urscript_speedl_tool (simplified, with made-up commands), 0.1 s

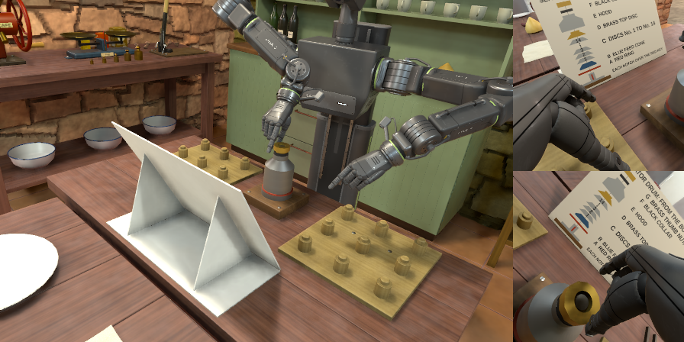R 89 398 971, 0 100 0, -55 0 -84, 39, tips 0 9 105, 13 85 105, 5 36 62, -8 33 56, -18 33 50. L 253 428 834, -32 85 43, 79 0 61, 59, tips 13 9 104, 12 -88 104, 5 -37 62, -8 -34 55, -18 -33 50. Base. Camera 1346, 3 45 89, 100 -8 0

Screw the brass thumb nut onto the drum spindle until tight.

right: speedl(in_tool([-0.052, -0.056, -0.144, -0.03, -0.02, 0.00]), a=5)
right: rq_move(14)
right: set_thumb([-0.041, 0.081, 0.065])
right: set_index([0.000, 0.000, 0.000])
right: set_middle([0.000, 0.000, 0.000])
right: set_ring([0.000, 0.000, 0.000])
right: set_little([0.000, 0.000, 0.000])
left: speedl(in_tool([-0.007, 0.020, -0.009, 0.03, 0.00, 0.02]), a=5)
left: rq_move(70)
left: set_thumb([0.000, 0.000, 0.000])
left: set_index([0.000, 0.000, 0.000])
left: set_middle([0.000, 0.000, 0.000])
left: set_ring([0.000, 0.000, 0.000])
left: set_little([0.000, 0.000, 0.000])
set_base([-0.007, 0.003, 0.01])
